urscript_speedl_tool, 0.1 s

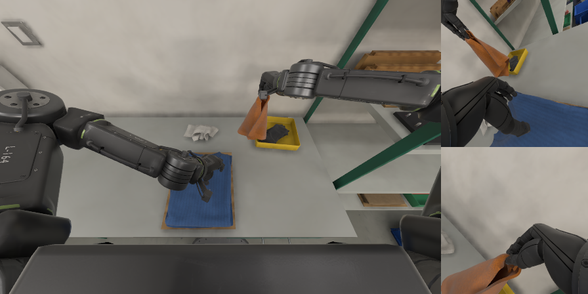R 149 320 462, -6 94 34, -16 -34 93, 1, tips 12 30 106, 18 42 106, 4 44 107, -10 39 103, -23 40 91. L -23 470 213, 0 100 0, -64 0 -77, 55, tips 13 -6 105, 18 -73 106, 3 -73 105, -11 -74 102, -23 -75 92. Base. Head 0 54. Camera 842, 0 82 58, 100 0 0

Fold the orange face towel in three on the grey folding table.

speedl(in_tool([0.000, 0.000, 0.000, 0.00, 0.00, 0.00]), a=5) # right
rq_move(255) # right
set_thumb([0.000, 0.000, 0.000]) # right
set_index([0.000, 0.000, 0.000]) # right
set_middle([0.000, 0.000, 0.000]) # right
set_ring([0.000, 0.000, 0.000]) # right
set_little([0.000, 0.000, 0.000]) # right
speedl(in_tool([0.000, 0.000, 0.000, 0.00, 0.00, 0.00]), a=5) # left
rq_move(82) # left
set_thumb([0.000, 0.000, 0.000]) # left
set_index([0.000, 0.000, 0.000]) # left
set_middle([0.000, 0.000, 0.000]) # left
set_ring([0.000, 0.000, 0.000]) # left
set_little([0.000, 0.000, 0.000]) # left
set_base([0.000, 0.000, 0.00])
set_head([0.00, 0.00])
